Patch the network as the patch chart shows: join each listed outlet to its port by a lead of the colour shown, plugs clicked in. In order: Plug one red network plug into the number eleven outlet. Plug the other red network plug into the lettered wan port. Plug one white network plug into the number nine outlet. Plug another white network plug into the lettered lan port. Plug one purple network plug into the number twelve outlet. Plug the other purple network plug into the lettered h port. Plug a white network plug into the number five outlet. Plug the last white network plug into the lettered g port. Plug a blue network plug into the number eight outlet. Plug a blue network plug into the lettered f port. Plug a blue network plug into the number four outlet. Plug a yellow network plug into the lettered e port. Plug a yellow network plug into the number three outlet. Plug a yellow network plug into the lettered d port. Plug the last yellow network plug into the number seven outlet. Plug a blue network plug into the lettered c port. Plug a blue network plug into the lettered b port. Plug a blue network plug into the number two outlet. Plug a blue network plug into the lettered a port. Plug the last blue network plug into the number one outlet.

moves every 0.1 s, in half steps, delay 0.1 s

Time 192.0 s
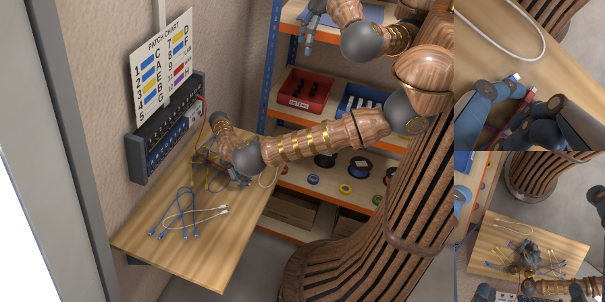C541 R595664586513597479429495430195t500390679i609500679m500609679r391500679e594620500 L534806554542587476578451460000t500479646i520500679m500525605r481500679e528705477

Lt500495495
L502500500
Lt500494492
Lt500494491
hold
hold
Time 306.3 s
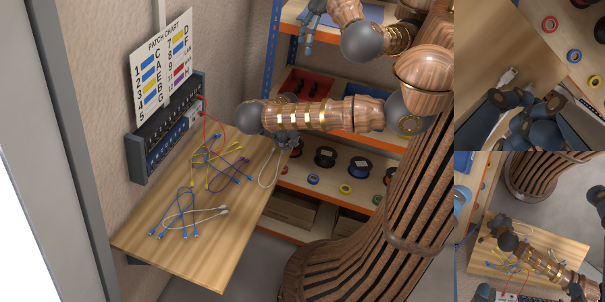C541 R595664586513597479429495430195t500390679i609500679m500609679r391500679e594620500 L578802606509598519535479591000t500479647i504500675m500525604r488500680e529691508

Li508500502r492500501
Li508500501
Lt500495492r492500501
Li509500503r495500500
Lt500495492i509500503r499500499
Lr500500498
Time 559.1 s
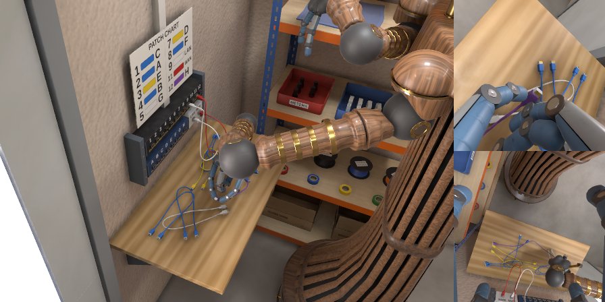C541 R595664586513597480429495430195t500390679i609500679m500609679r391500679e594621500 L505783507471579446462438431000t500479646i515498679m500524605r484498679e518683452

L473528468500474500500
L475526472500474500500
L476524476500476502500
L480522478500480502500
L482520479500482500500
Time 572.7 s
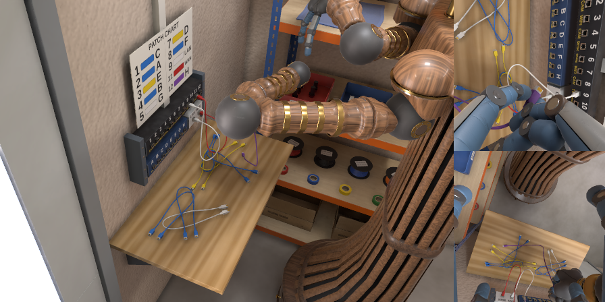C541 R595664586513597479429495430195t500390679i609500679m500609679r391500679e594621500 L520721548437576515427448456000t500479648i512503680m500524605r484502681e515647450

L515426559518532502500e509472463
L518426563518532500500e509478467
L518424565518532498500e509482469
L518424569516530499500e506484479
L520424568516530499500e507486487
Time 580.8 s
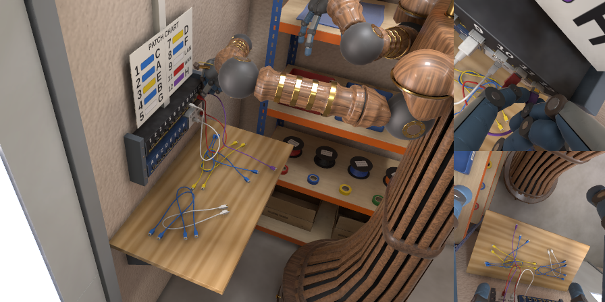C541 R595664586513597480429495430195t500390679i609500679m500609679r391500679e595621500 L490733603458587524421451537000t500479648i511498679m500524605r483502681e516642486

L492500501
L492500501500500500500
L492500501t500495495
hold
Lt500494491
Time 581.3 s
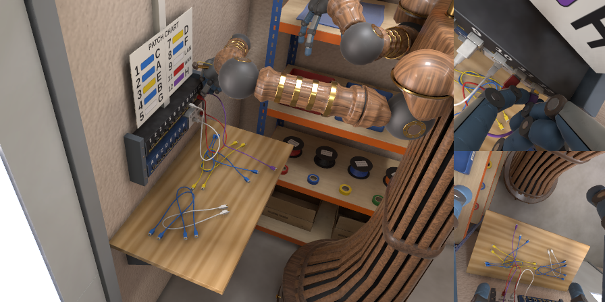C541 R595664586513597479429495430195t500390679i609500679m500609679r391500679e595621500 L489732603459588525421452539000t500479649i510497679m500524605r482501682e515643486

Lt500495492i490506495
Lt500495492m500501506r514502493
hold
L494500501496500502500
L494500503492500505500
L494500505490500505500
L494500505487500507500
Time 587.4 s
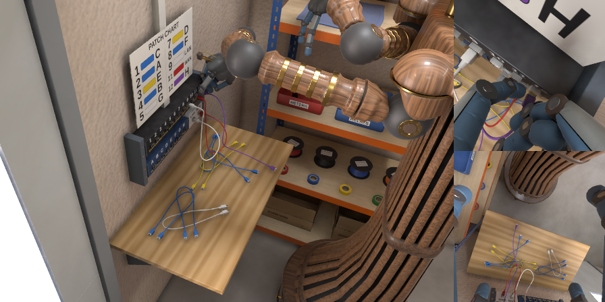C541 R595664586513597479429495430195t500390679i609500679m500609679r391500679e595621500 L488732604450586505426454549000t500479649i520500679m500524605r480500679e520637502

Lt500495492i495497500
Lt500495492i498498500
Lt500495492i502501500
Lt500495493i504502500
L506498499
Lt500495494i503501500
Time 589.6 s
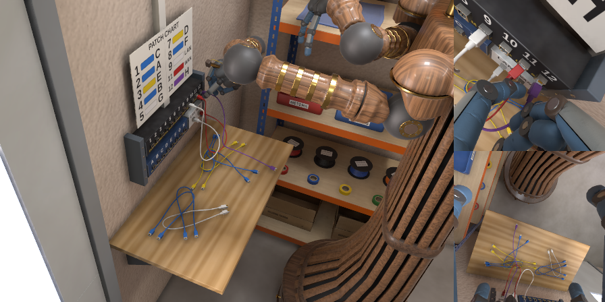C541 R595664586513597479429495430195t500390679i609500679m500609679r391500679e595621500 L493733603444581515427443537000t500479649i520500679m500524605r480500679e518638497

Li491500499r509500499
Lt500495492
Lt500495493i490500498r510500498
Li488500495r511500495
Lt500495494i486501492r514500492
L502498502t500495495i487501493r513500493
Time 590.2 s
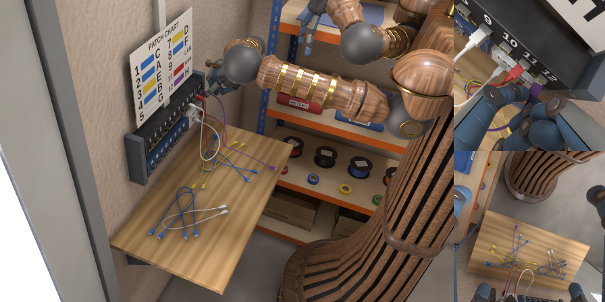C541 R595664586513597479429495430195t500390679i609500679m500609679r391500679e595621500 L493733603444581514427443537000t500479646i512499679m500524604r488500679e518638497

Lt500495495i488502493
Lt500495496
Lt500495495
Lt500495492
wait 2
L500498500
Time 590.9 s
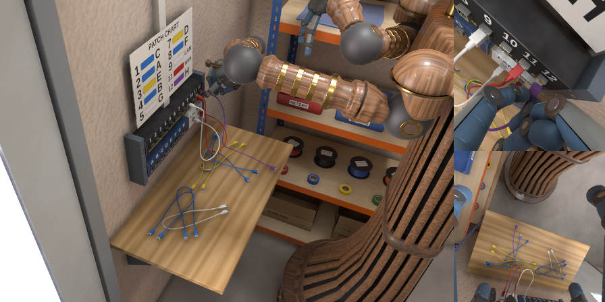C541 R595664586513597479429495430195t500390679i609500679m500609679r391500679e595621500 L493733603444581514427443537000t500479646i512499679m500524605r489500678e518638497

L498498498
L496496498
L492496501
L490496505
L488496505
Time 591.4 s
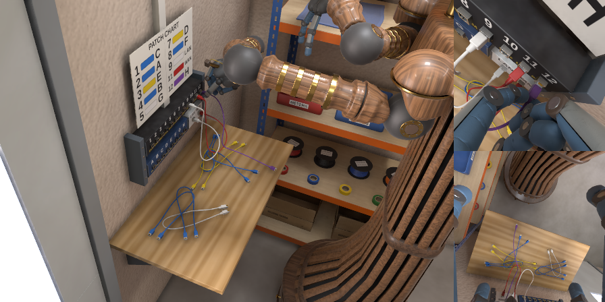C541 R595664586513597479429495430195t500390679i609500679m500609679r391500679e595621500 L492733603444582514427443537000t500479647i512498679m500525604r489498678e518638496

L487498507
L483498508
L481498508t500495492
L480498506t500495493i489508494
L484498505r511506494
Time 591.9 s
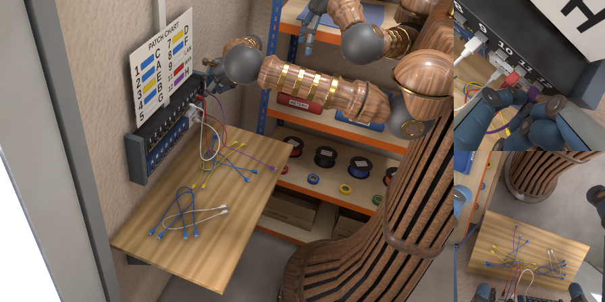C541 R595664586513597480429495430195t500390679i609500679m500609679r391500679e594621500 L490732604444582514426444538000t500479645i512493678m500524605r489494678e518638497

L484498505
L484500505500500502500t500495495r512507494
Lt500495495
hold
hold
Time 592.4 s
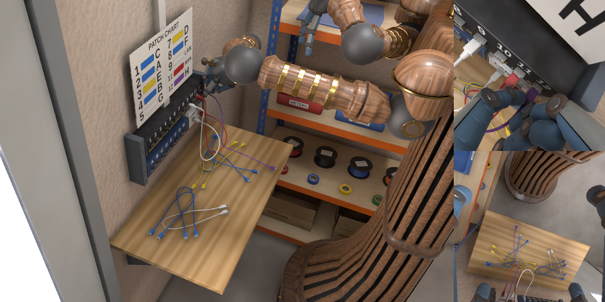C541 R595664586513597480429495430195t500390679i609500679m500609679r391500679e594622500 L490732604445582514426444538000t500479647i512492678m500525604r490492678e518639497

hold
hold
L490502503
L494502501
L502504498
L508504495
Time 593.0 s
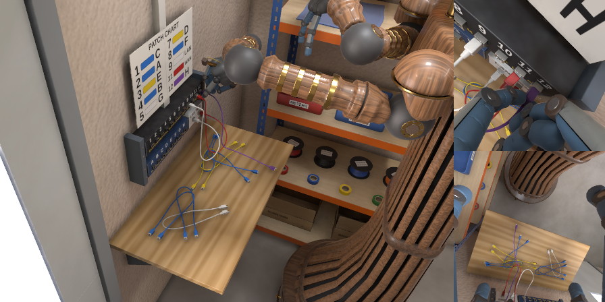C541 R595664586513597480429495430195t500390679i609500679m500609679r391500679e594622500 L490732604445582514426444538000t500479647i512493678m500524605r490493678e518639497

L508502495
L508500497
L506500497t500495495
Lt500495496
Lt500495495i488501493r512499493
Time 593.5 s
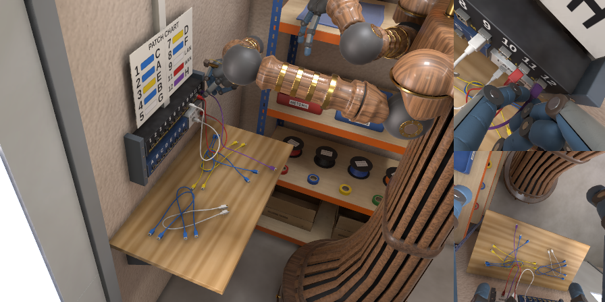C541 R594664586513597479429495430195t500390679i609500679m500609679r391500679e594621500 L491733603444582514427443537000t500479648i512500679m500524605r490500678e518638496

Lt500495492
Li508500501r492500501
Lt500495492
hold
Lt500495494i508500500r492501500
Li503500500r497500500
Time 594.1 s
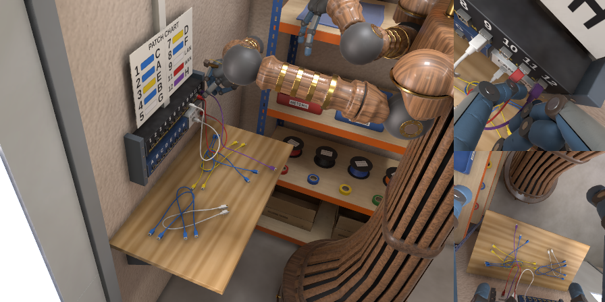C541 R595664586513597479429495430195t500390679i609500679m500609679r391500679e595621500 L491733602444582514427443538000t500479646i518500679m500524604r483499679e518638496

Lt500495495i503500500r499500500
Lt500495495r501500500
Lt500495496i501501501
Lt500495495
Lt500495492i500501502
Lt500495492i499501502
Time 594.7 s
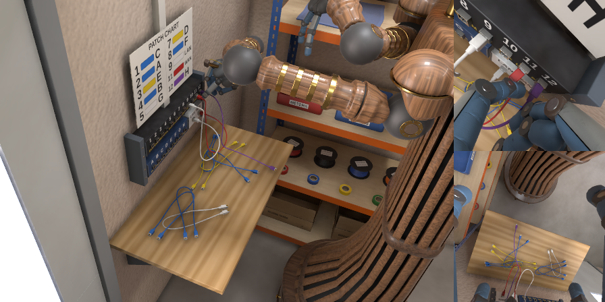C541 R595664586513597479429495430195t500390679i609500679m500609679r391500679e595621500 L492733603444582514427443538000t500479648i520500679m500524605r480500679e518638496

Lt500495492
Li499501500
Lt500495494i500501499
Li502501498
L506496499t500495495i501500499
L508492499t500495495
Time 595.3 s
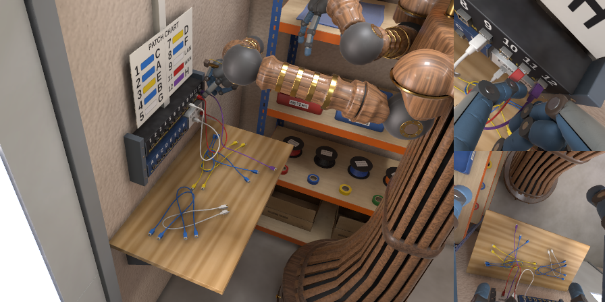C541 R595664586513597479429495430195t500390679i609500679m500609679r391500679e595621500 L491733603444582514427443538000t500479647i519501679m500524604r480500679e518638496

L514486497t500495496
L521480492i500499500
L529474487t500495492
L541470484t500495492
L554466479t500495492
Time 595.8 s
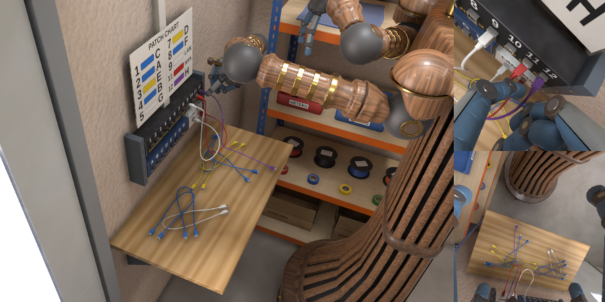C541 R595664586513597479429495430195t500390679i609500679m500609679r391500679e595621500 L496729601444581515427443538000t500479648i520500679m500524605r480500679e518635494

L566464474t500495493e505466493
L568466474t500495494e505468493
L562470476
L551478481t500495495
L537486487t500495495
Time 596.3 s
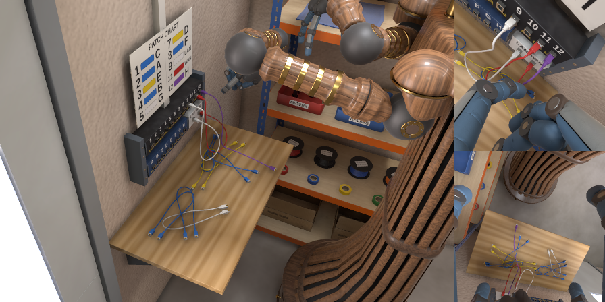C541 R595664586513597479429495430195t500390679i609500679m500609679r391500679e595621500 L510721595444581515427443537000t500479646i520500678m500524604r481500679e519627492

L521492492t500495495
L510496497
Lt500495492
hold
Lt500495492
L498498500
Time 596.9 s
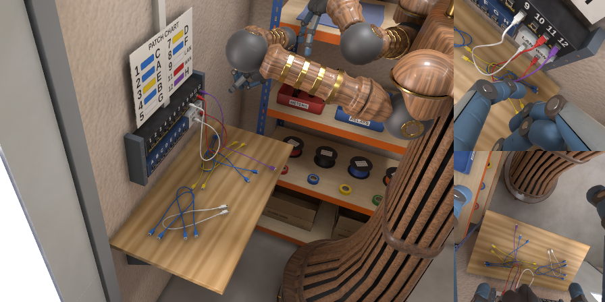C541 R595664586513597479429495430195t500390679i609500679m500609679r391500679e595621500 L517718592444582514427443538000t500479646i520500678m500524605r481500679e520625491

L490502501502500500500t500495494
L478506500506500497500
L464510499510500495500t500495495
L452514498514500495500t500495495
L444516497516500495500t500495496
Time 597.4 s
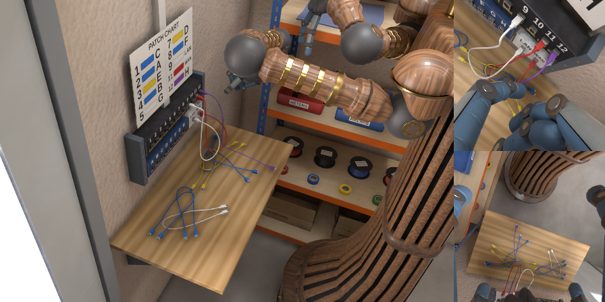C541 R595664586513597479429495430195t500390679i609500679m500609679r391500679e595621500 L513719592445582517426443536000t500479647i520500678m500524604r481500679e518628487

L442518497515500493500
L444518501516500495500t500495492e490528459
L452522504512500497500t500495492
L460522506508500497500t500495492
L473522508
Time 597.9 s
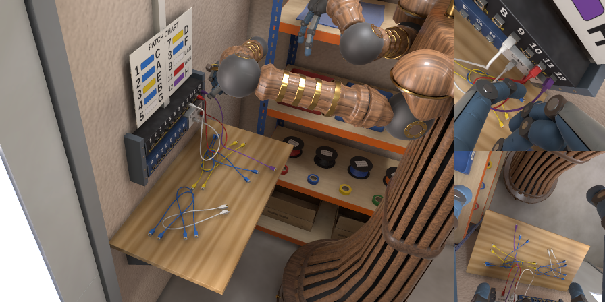C541 R594664586513597480429495430195t500390679i609500679m500609679r391500679e595621500 L495725592450582528422443527000t500479646i520500678m500524605r481500679e515635475

L481518508
L487514507t500495494
L494510505t500495495
L498504502t500495495
L500500502t500495496
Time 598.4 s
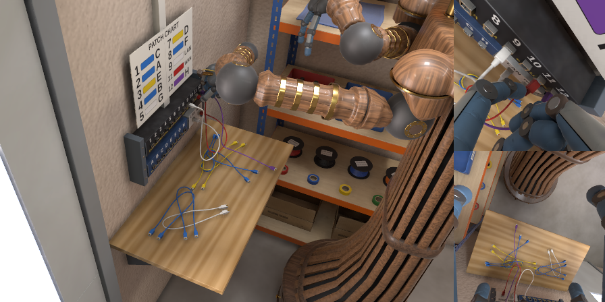C541 R595664586513597479429495430195t500390679i609500679m500609679r391500679e595621500 L490730594451582529422444527000t500479647i520500678m500525604r481500679e514640475

hold
Lt500495492
Lt500495492
Lt500495492
L502502502502500500500t500495493
L500506502t500495494
L498510500
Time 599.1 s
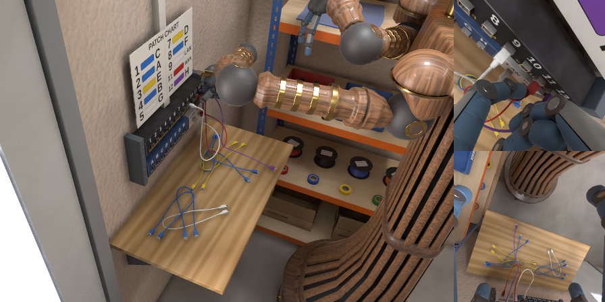C541 R595664586513597479429495430195t500390679i609500679m500609679r391500679e595621500 L489731594451582530422443526000t500479646i520500678m500524604r481500679e514640475

L498510502500502502500t500495495
L500510502t500495495
L502510502t500495496r499500501
L502508502t500495495r497500502
L502506502t500495491r495499502
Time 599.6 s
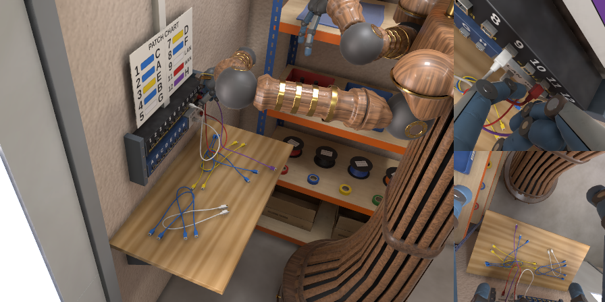C541 R595664586513597480429495430195t500390679i609500679m500609679r391500679e595621500 L488734594450581531422443527000t500479648i520500678m500524605r482500678e514643475

Lt500495492r493499503
Lt500495492r490498504
Lr489498504
Lr487498504
Lt500495494r487498504
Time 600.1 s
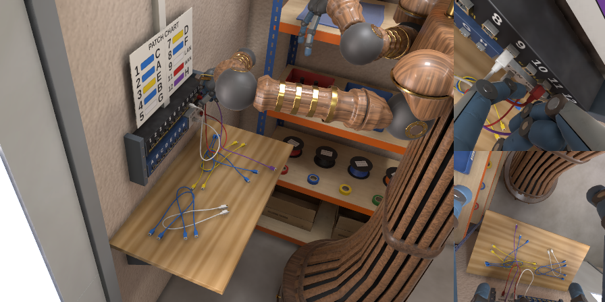C541 R595664586513597480429495430195t500390679i609500679m500609679r391500679e594621500 L488734594451581531422443527000t500479646i520500678m500524604r481500679e514643474

Lt500495495r487498505
Lt500495496i495500501r488499504
Lt500495496i492500500r508500500
Li491500499r508501500
Lt500495491i488500495r507501499
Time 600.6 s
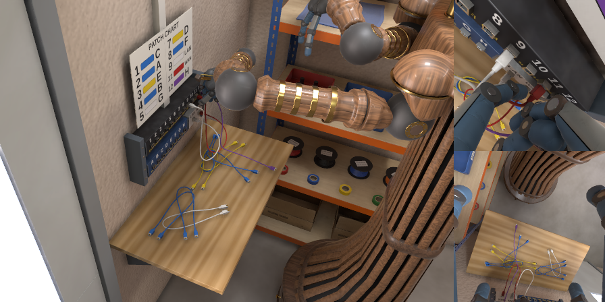C541 R595664586513597480429495430195t500390679i609500679m500609679r391500679e594621500 L488734594451581531422443527000t500479648i515500679m500524605r481499680e514643474

Lt500495492i489500494r504501499
Lt500495492i486501492
Li486502491r504501499
Li486502491r505501499
Lt500495494i486503491r506501498
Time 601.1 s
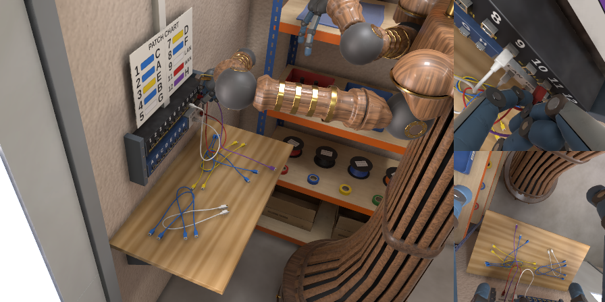C541 R595664586513597480429495430195t500390679i609500679m500609679r391500679e595621500 L488735594451581531422443527000t500479646i506500675m500524604r484500680e514643475

Lt500495495i486503491r507501498
Lt500495496
Lt500495496i486503490r507501498
hold
hold
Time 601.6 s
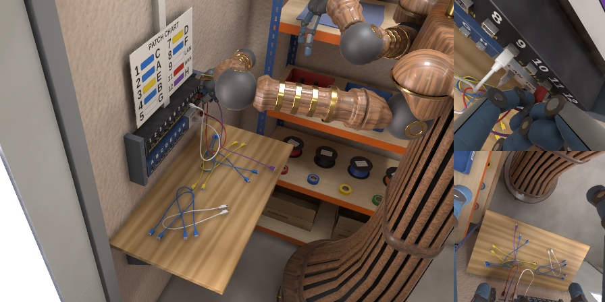C541 R595664586513597480429495430195t500390679i609500679m500609679r391500679e595621500 L488735594451581531422443527000t500479649i503501674m500524605r484499681e514643475

L502494504
L502492502
L500490502
L498486502
L496486502
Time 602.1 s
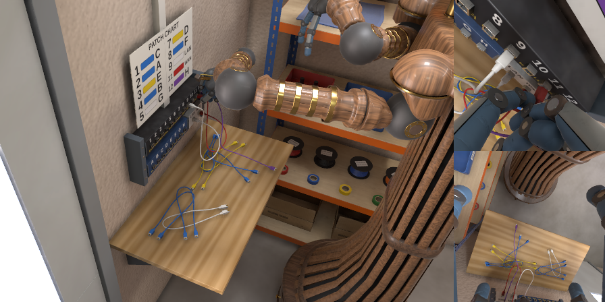C541 R595664586513597479429495430195t500390679i609500679m500609679r391500679e595621500 L488734594451582530422443527000t500479649i503500674m500524605r485498682e514643474

L492488503
L490490505
L489490507502498502500
L487490509
L483490510t500495492i502505501
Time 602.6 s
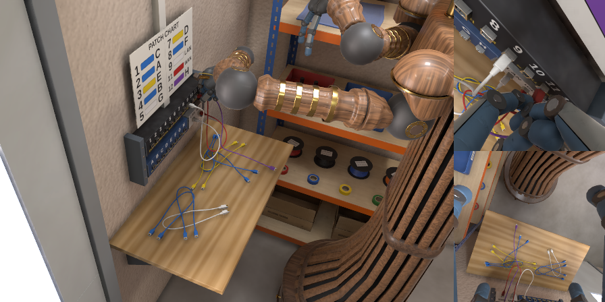C541 R595664586513597480429495430195t500390679i609500679m500609679r391500679e595621500 L487733594451582530422443527000t500479649i502496673m500524605r485493681e514643474

L483490510i503510502
L483492510t500495492i504512503
L483494508i503512502
L483494508t500495494i502512502
Lt500495495i500512502
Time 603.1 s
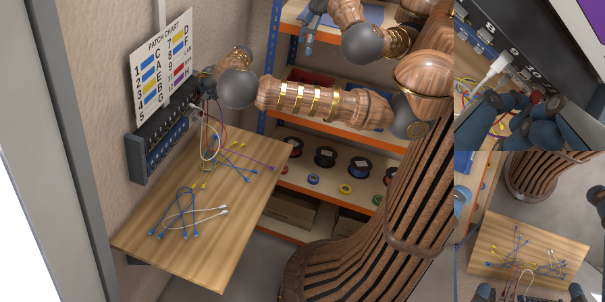C541 R595664586513597480429495430195t500390679i609500679m500609679r391500679e594621500 L486733594451582530422444527000t500479647i504493674m500524604r486489681e514643475

hold
hold
L491494507
L497496506
L505496506e500498504
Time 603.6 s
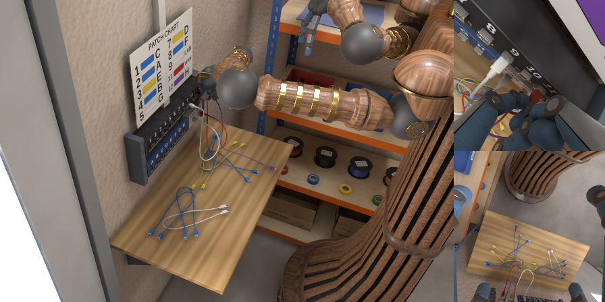C541 R595664586513597480429495430195t500390679i609500679m500609679r391500679e594621500 L486733594451582530422444527000t500479648i505493676m500524605r486489681e514643474

L510496505e500496504
L512496505t500495492i497505497e500500502
L512496505t500495493i495506496r505505498e500502504
Li493507495r506502498
L506494503t500495495i489506493
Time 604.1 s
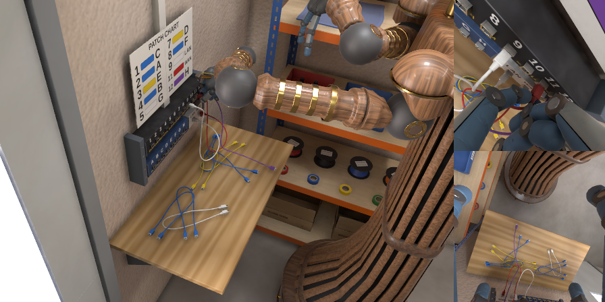C541 R594665586513597480429495430195t500390679i609500679m500609679r391500679e594621500 L488733594450581530422443526000t500479647i509500678m500524604r487498681e514642475

Lt500495495i485506490r506501498
Lt500495496i484504490r506501498
Lt500495494i499505497r492503501
Lt500495492i508504501r492505501
Lr492506501
